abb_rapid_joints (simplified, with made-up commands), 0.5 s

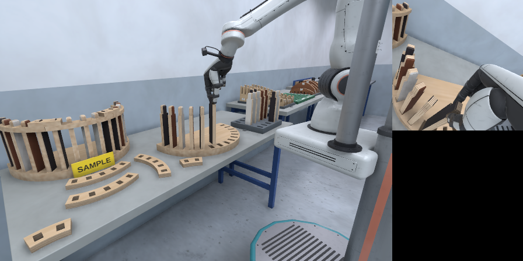R joints -51 -2 123 -60 56 72, 449 308 242, 0 0 -100, 99 -16 0, 6, tips 21 47 176, 22 86 177, 10 63 89, -14 60 80, -31 59 72. Torso joints 531. Base. Camera -341 849 402, 83 -47 -31, -50 -87 -2
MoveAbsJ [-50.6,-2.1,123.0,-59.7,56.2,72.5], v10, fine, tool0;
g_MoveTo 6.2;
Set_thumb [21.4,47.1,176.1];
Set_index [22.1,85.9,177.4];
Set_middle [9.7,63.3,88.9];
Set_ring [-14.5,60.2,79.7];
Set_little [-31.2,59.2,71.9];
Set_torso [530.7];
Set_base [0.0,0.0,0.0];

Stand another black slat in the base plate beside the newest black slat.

MoveAbsJ [-51.0,0.1,123.3,-60.8,54.3,75.8], v40, fine, tool0;
g_MoveTo 0.0;
Set_thumb [24.4,73.0,167.2];
Set_index [26.1,61.8,168.4];
Set_middle [9.6,62.8,89.5];
Set_ring [-14.8,60.6,79.5];
Set_little [-30.5,58.8,72.1];
Set_base [0.0,0.3,0.0];
